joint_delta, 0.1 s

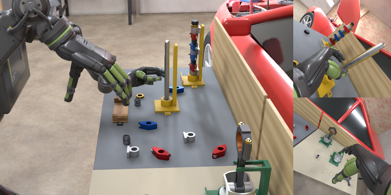R joints 127 81 -82 99 91 -98 18, 399 -447 437, 0 0 -100, 100 0 0, 96, tips 15 -12 123, 21 106 124, 4 106 125, -13 107 122, -28 104 102. L joints 51 58 -92 103 139 71 30, 568 311 138, 93 -37 0, -37 -93 0, 34, tips 15 -22 125, 24 -70 125, 7 -71 126, -10 -41 61, -22 -39 56. Torso joints 390. Base. Camera 490 -1196 816, 1 89 -46, 100 -2 -2

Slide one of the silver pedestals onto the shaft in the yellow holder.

R501498501498500498500500 L508527477536496517507499t500499500i500500500m500500500r500500502l500500502 T499 B500500500
